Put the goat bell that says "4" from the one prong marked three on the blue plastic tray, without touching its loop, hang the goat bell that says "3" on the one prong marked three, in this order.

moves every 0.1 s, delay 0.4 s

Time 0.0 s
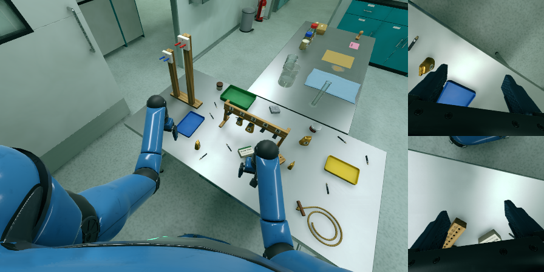C555 R559688325500600500402500522094e561653249 L457688380500600500402500522094e456642301

hold
B502501500
B506503499
B512506498
B518508497
B524511496
B528513496
B530514495
B531514495
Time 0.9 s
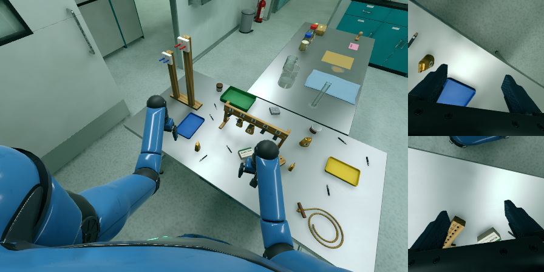C555 R559688326500600500402500522094e561653250 L457688381500600500402500522094e456642303

L500499499 B532515495
B532515495
B530514495
B526512496
B522510497
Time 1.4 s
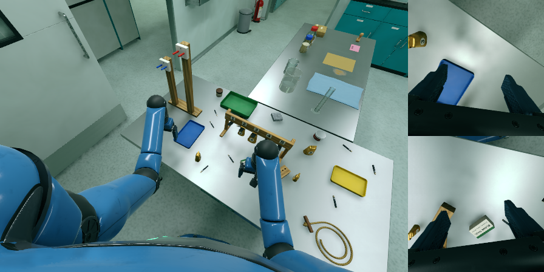C555 R559688325500600500402500522094e561653249 L457688380500600500402500522094e456642301

B518508497
B512505498
B505502499
hold
hold
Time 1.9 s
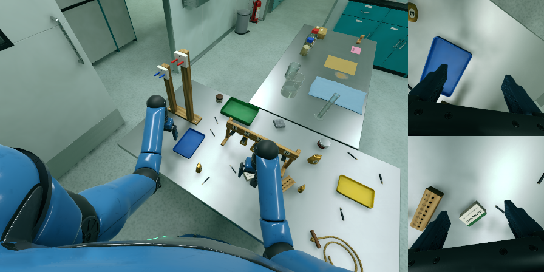C555 R559688325500600499402500522094e561653248 L457688380500600500402500522094e457642300

hold
hold
hold
hold
hold
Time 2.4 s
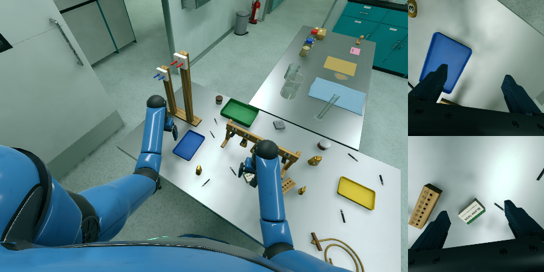C555 R559688325500600500402500522094e561653250 L457688381500600500402500522094e456642302

hold
R505499492501502500500 L506500498503505501465
R512499484502504500500 L512501497507510503500
R519500475503507500500 L520502495511517505500
R524500469503509500500 L527503493513522507500
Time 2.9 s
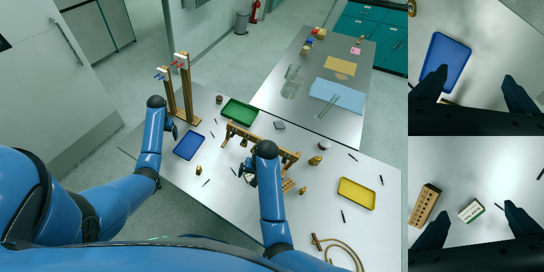C555 R559688325500600500402500522094e561653249 L457688380500600500402500522094e456642301

R525500467503510499500 L530503491513525508500
R524500469503509499500 L531503491513527509500
R518500477503506500500 L530503492512527509500
R511500486502504500500 L530503492510527510500
R505500494 L531504493509526510500
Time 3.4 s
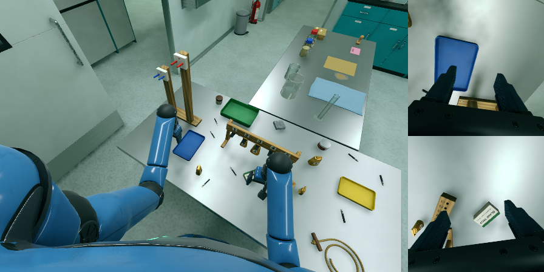C555 R569688312501600505406499535094e561654233 L468690377493598521416483552059e461648288

L531504492509526511500
L532503491509527511500
L532503491509527512500
L531503491509526512500
L531502491509526512500
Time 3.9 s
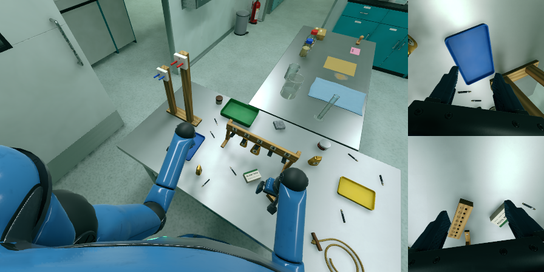C555 R575688304501600508409497541094e560654225 L486691373491590544458457580059e463652274

L532503491509526513500
L532503491509526513500
L532503491509525513500
L532502491510525513500
L533502491510525514500
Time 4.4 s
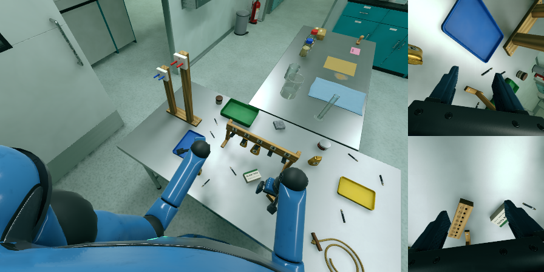C555 R575688305501600508409498541094e560654225 L503693368498579561513439579059e463654265

L533503492510525515500
L534502493511524515500
L534502494511524514500
L535502494511524515500
L535502495512523515500
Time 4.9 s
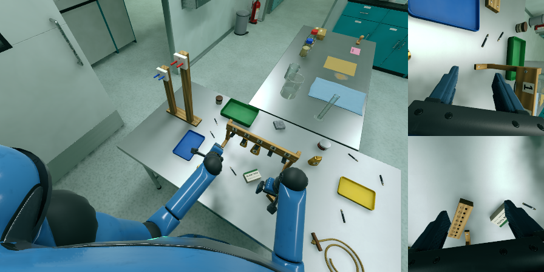C555 R575688305501600508409498541094e560654225 L522695363510568573562438548059e462654261

L536502496512523515500
L537502497513523515500
L537502497514522515500
L537503497514522516500
L537503498514522516500
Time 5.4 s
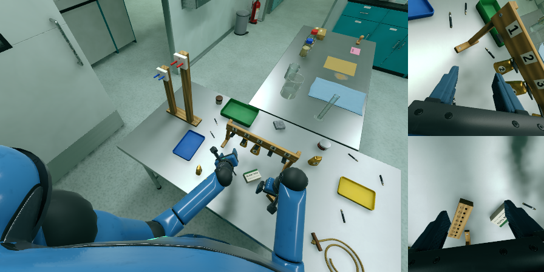C555 R575688305501600508409498541094e560654225 L541696361526556579590456501059e465654263

L536502498513520515500
L528502498510516511500
L519501498507511507500
L509500498504505504500
L502500499
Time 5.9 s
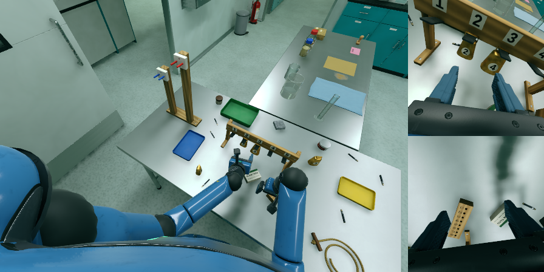C555 R575688305501600508409498541094e560654225 L562697359544546578589490456059e474652268

hold
hold
hold
hold
L505504507495500503500
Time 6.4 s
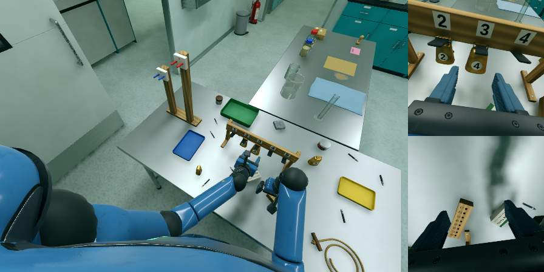C555 R575688305501600508409498541094e560654225 L567698359548544576585500447059e476651269

L509508514491501506500
R500500500 L512509518490501506500
L513510518490500506500
L512506517493500504500
L511503516
L509501514
